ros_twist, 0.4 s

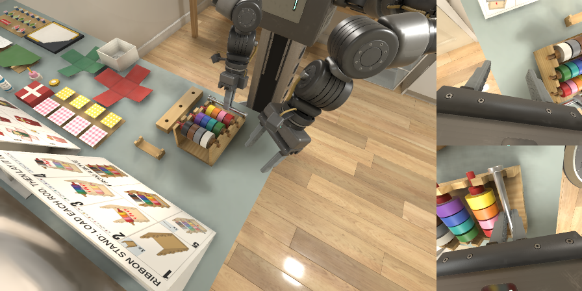R 449 45 878, 34 9 -94, -94 -6 -34, 11. L 623 244 982, 40 -23 -89, -50 -87 0, 66. Camera 903 304 1437, -45 -29 -84, -58 81 3

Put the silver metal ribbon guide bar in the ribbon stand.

right_twist: {linear: {x: 0.002, y: 0.000, z: -0.044}, angular: {x: 0.00, y: 0.00, z: 0.00}}
right_gripper: {position: 0.000}
left_twist: {linear: {x: 0.000, y: 0.000, z: 0.000}, angular: {x: 0.00, y: 0.00, z: 0.00}}
left_gripper: {position: 0.066}
